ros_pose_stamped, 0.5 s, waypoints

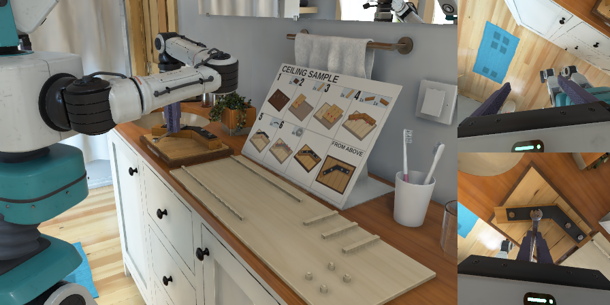R 487 -127 72, -1 0 -100, -3 -100 0, 13. L 290 300 223, 0 0 -100, 0 -100 0, 128. Base. Camera -497 -796 439, 84 41 -36, 43 -90 -1
right_pose: {position: {x: 0.4874, y: -0.1270, z: 0.0722}, orientation: {x: 1.000, y: -0.014, z: -0.003, w: 0.001}}
right_gripper: {position: 0.0132}
left_pose: {position: {x: 0.2902, y: 0.3000, z: 0.2226}, orientation: {x: 1.000, y: 0.002, z: 0.001, w: 0.002}}
left_gripper: {position: 0.1280}
base: {forward: 0.0000, left: 0.0000, turn_left: 0.000}

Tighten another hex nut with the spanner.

right_pose: {position: {x: 0.4910, y: -0.1066, z: 0.0723}, orientation: {x: 0.981, y: -0.193, z: 0.000, w: 0.000}}
right_gripper: {position: 0.0000}
left_pose: {position: {x: 0.2902, y: 0.2998, z: 0.2228}, orientation: {x: 1.000, y: 0.002, z: 0.001, w: 0.002}}
